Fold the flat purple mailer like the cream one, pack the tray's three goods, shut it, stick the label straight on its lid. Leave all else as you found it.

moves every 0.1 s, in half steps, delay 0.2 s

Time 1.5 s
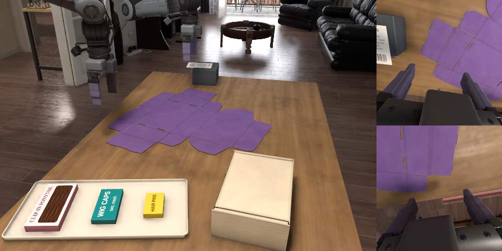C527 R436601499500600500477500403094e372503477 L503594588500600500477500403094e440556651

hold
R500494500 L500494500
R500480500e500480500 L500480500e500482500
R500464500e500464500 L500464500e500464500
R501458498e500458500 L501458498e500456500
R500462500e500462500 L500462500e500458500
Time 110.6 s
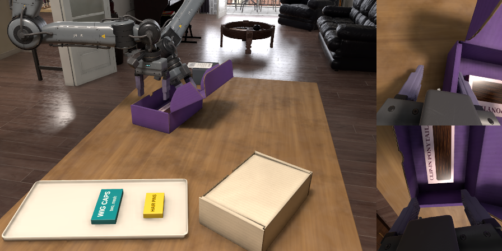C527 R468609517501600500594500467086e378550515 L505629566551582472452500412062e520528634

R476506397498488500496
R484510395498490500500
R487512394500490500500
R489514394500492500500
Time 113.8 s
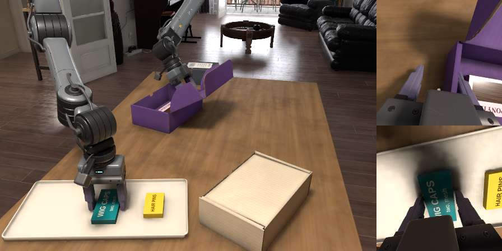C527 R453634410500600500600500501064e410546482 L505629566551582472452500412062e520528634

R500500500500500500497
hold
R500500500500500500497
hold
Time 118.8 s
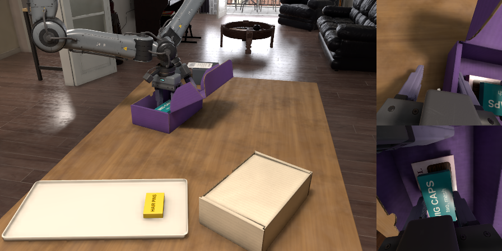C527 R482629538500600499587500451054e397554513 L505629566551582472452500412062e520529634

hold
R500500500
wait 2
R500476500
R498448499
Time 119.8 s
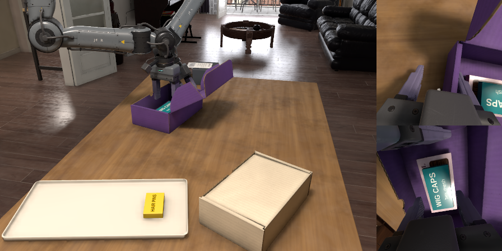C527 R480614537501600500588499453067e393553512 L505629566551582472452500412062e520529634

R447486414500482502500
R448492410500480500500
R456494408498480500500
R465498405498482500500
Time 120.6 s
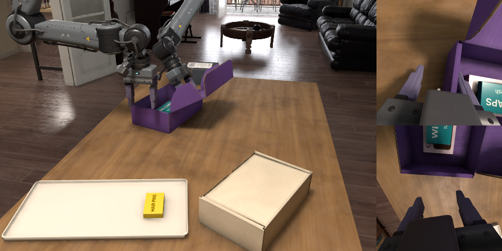C527 R465610497500600501597500476067e379550524 L505629566551582472452500412062e520529634

R519510397498492500500
R519512397500492500500
R519512397500492500500
R519512399498492499500
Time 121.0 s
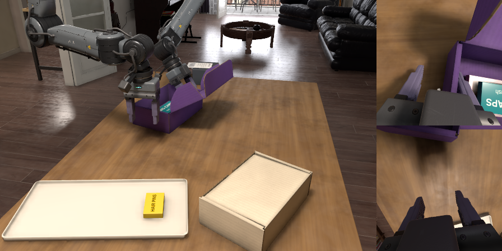C527 R469613475500600501598500483064e393553522 L505629566551582472452500412062e520529634

R517512399498492500500
R515512400498492500497
R519510399498492500500
R517512397500490500500
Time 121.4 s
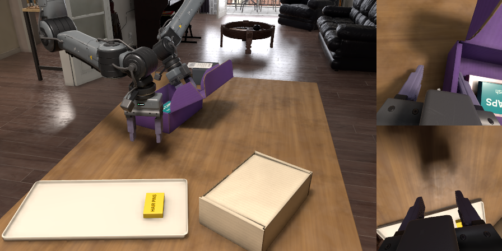C527 R473616453500600500599500489064e405553511 L505629566551582472452500412062e520529634

R517512397500490500500
R517510399498492499500e542478424
R517510399498492499500e541470421
R518512403500492500500e542462416
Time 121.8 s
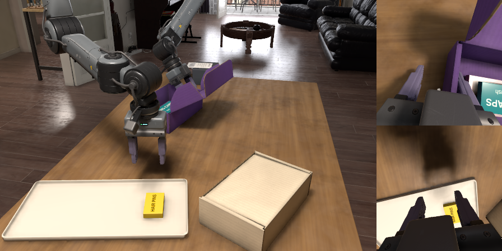C527 R477618430500600500600500496061e416550493 L505629566551582472452500412062e520528634

R515508416500494500497
R511506440498496500497
R503506470498498500497
hold
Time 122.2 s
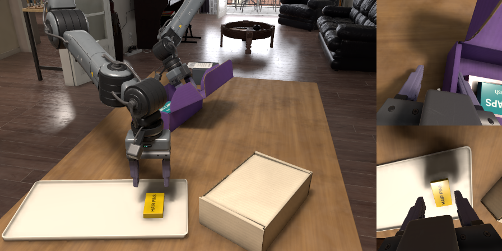C527 R480620412500600500600500501061e424542477 L505629566551582472452500412062e520528634

R500500502500500500497
R500500502
hold
hold
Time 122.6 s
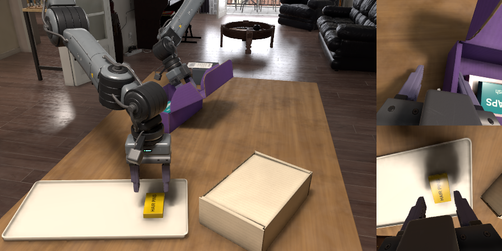C527 R480621411500600500600500501058e424541476 L505629566551582472452500412062e520528634

R500514500
R502528500500500500497
R502540500
R502548500500498498497
R502544500
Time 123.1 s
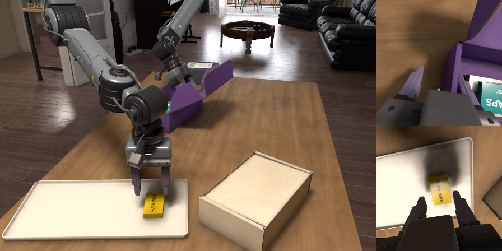C527 R480625411500600500600500501055e425539474 L505629566551582472452500412062e520529634

R500532498500500500500
R500516498
R500506500
hold
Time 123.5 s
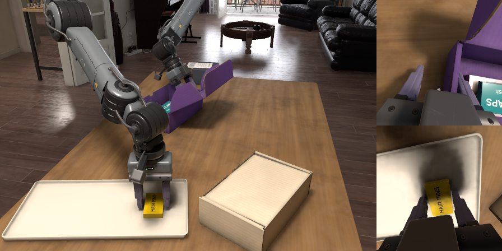C527 R481633411500600500600500502052e428536470 L505629566551582472452500412062e520528634

R500500502500500500497
hold
R500500500
R500500500500500500497
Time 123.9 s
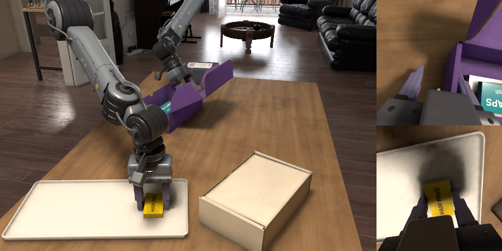C527 R481634411500600500600500502052e428536471 L505629566551582472452500412062e520529634

hold
R500500500500500500497
hold
hold
R500500500500500500497
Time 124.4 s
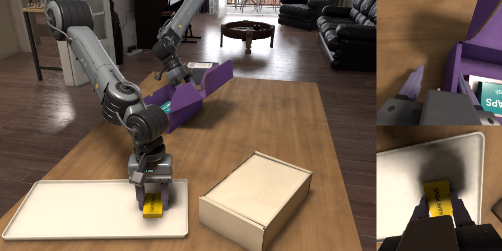C527 R481634411500600500600500502044e428536471 L505629566551582472452500412062e520528634

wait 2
R500476500500502500500
R500448502500504500500
R499422506500504500500
R497406515500506500500
R491418541500508500500
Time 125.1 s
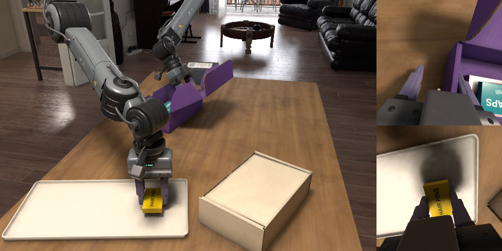C527 R481626411500600500600500500044e424540475 L505629566551582472452500412062e520529634

R482444572500510500500
R475474596502510501500
R475492604502508501500
R475500604500508500500
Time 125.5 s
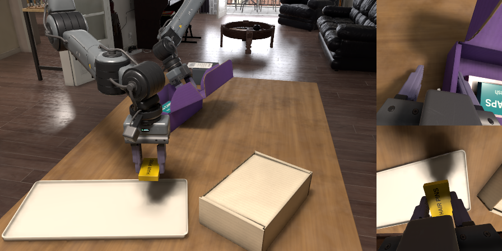C527 R478610423500600499600499493044e418549492 L505629566551582472452500412062e520529634

R475502604500508500500
R476502606502508500500
R477500604502508500500
R475500604500506502500
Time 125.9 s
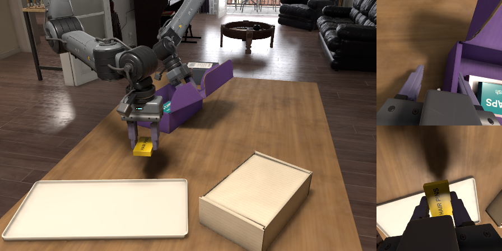C527 R472610446500600499599500487044e408553511 L505629566551582472452500412062e520529634

R475500604500506502500e430496553
R475502602502508500500
R475502604502508500500
R477500604500508500500
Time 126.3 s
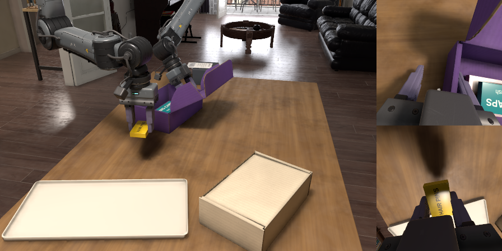C527 R467610469500600499598500482044e393553523 L505629566551582472452500412062e520528634

R477500602500508500500
R485500602502508500500
R496500606502510500500
R514500604500512500500
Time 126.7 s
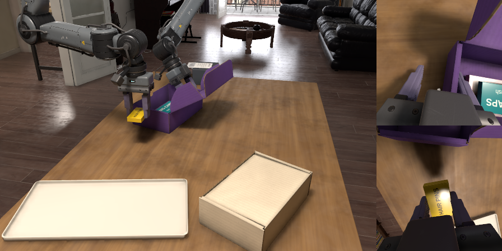C527 R462610491500600499597500476044e377549525 L505629566551582472452500412062e520528634

R530500600500514500500
R543500597502516500500
R551500595502518500500
R554500592502518500500
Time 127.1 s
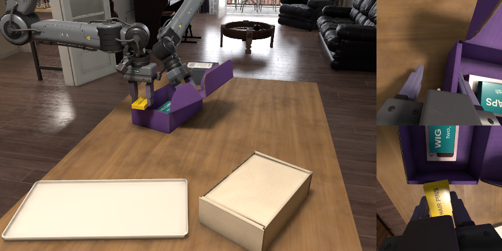C527 R466610514500600499594499466044e377550515 L505629566551582472452500412062e520528634

R554500588502516500500
R544500574500512500500
R531500554500510500500
R517500529
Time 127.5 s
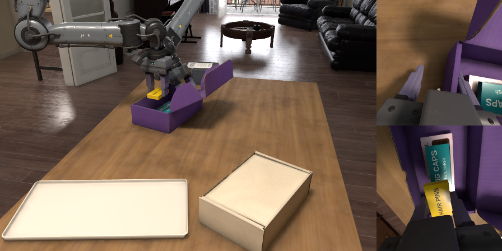C527 R477610534500600500589500454044e391553512 L505629566551582472452500412062e520528634

R506500509
hold
hold
R502518500
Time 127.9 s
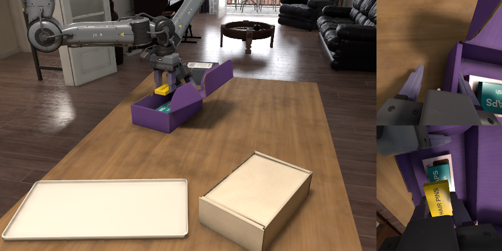C527 R480610539500600499587500451044e394553512 L505629566551582472452500412062e520528634

R505540497
R505556497
R505562497
R503550497
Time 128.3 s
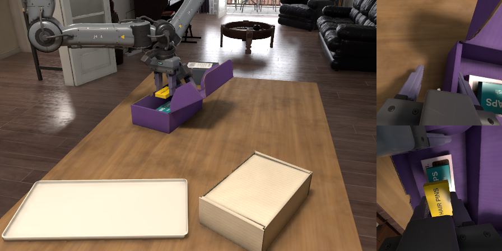C527 R481616539500600500588500452044e395553512 L505629566551582472452500412062e520528634

R501528498500500500514
R502512500
R500506500
hold
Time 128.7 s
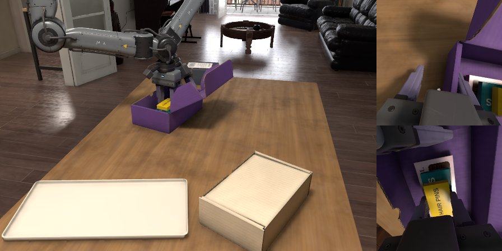C527 R482625539500600500588500452044e397553513 L505629566551582472452500412062e520528634

hold
hold
hold
R500476500
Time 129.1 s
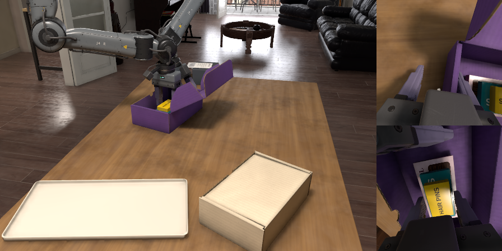C527 R482626539500600500588500452058e397553513 L505629566551582472452500412062e520528634

R498448500500500500503 L498498500
R504424499 L491480504
R511410495500502498513 L481458508
R526404488 L472436513500502500500e515488492
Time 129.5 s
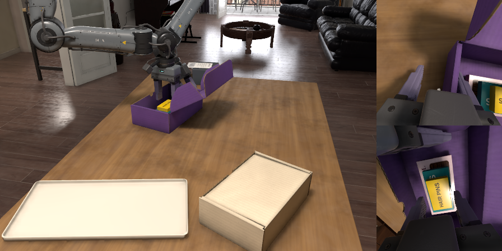C527 R482615538500600500588500452058e395553513 L504627566551582472452500412062e520528634

R535414482498500499500e529502499 L466426514e508494482
R524448488498500499500 L476452512e493508496
R509484496 Le474522522
L497502503e462530540
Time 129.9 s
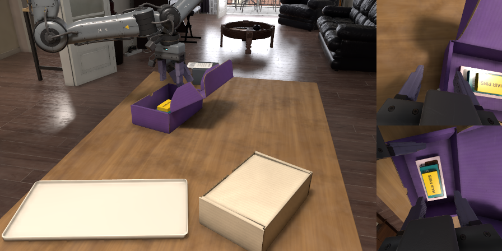C527 R487598536502600499587497451058e399553513 L499614569550582472451500413062e522526633

Le459528545
Le456526547
Le453524546
Le451522544
